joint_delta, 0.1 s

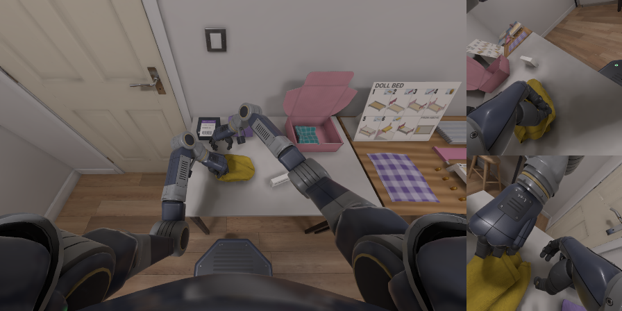R joints -1 52 -41 46 64 -71 -62, 561 52 873, 0 0 -100, 7 100 0, 42, tips 14 18 124, 24 75 125, 6 75 125, -9 41 66, -21 39 59. L joints -16 21 14 80 32 -100 -86, 435 65 833, 0 0 -100, 7 100 0, 0, tips 11 -46 123, 22 -45 124, 4 -56 126, -13 -47 122, -28 -48 110. Torso joints 638. Base. Head 0 56. Camera 105 0 1487, 56 0 -83, 0 -100 0

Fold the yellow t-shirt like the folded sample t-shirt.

R502501501509492502523501t500500500i500500500m500500500r500500500l500500500 L494494500530503489525500t506482493i498508496m500508496l500500500 B500500500
